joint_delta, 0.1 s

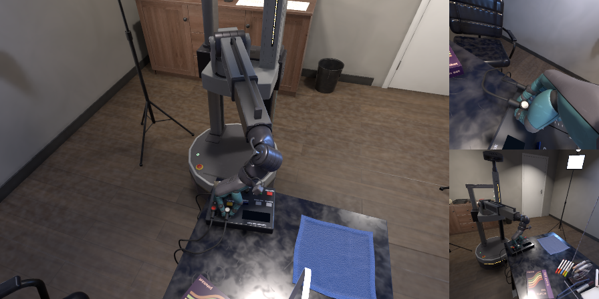R joints -27 88 210 -39 -85 118, 758 218 62, 32 8 -94, 15 -99 -3, 10, tips 16 32 121, 23 55 121, 6 59 121, -8 29 64, -17 31 57. Torso joints 521. Camera 1175 375 814, -65 -24 -72, -32 95 -3

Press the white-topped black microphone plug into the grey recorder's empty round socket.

R500499499502501500490t509549463i494473485m498475484r500500499l501500501 T499
